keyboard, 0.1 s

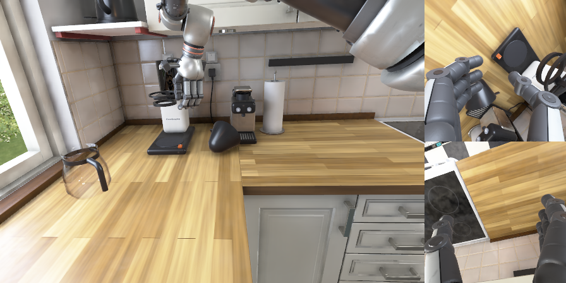R 611 -58 687, 0 100 0, -96 0 27, 126, tips 0 -75 145, 23 74 147, 0 74 147, -23 74 147. L -103 154 741, -30 93 22, -56 -36 75, 39, tips 0 29 145, 23 -26 147, 0 -27 147, -23 -27 146. Base. Camera 1238, -2 38 92, 100 5 0

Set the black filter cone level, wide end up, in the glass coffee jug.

L> d23 f3 w1 k2 j1 z5
